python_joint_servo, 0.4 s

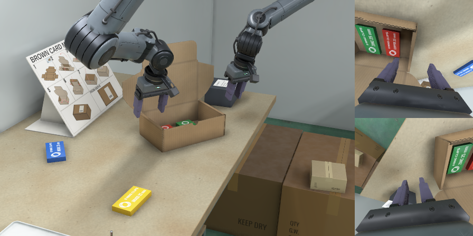R joints 45 42 -98 104 -38 -53 130, 356 -169 911, 31 0 -95, 3 100 1, 30. L joints 13 40 -57 106 -37 -63 96, 364 165 924, 32 -1 -95, 3 100 0, 76. Torso joints 658. Base. Camera -870 853 1517, 77 -50 -40, -54 -84 1
right.servo_j([0.788, 0.740, -1.711, 1.820, -0.656, -0.924, 2.262])
right.gripper.move(0.030)
left.servo_j([0.228, 0.702, -0.987, 1.846, -0.650, -1.093, 1.680])
left.gripper.move(0.076)
torso.move(0.658)
base.move(0.000, 0.000, 0.000)

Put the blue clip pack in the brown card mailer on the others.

right.servo_j([0.787, 0.739, -1.713, 1.818, -0.653, -0.924, 2.261])
left.servo_j([0.226, 0.917, -0.969, 1.807, -0.597, -0.825, 1.569])
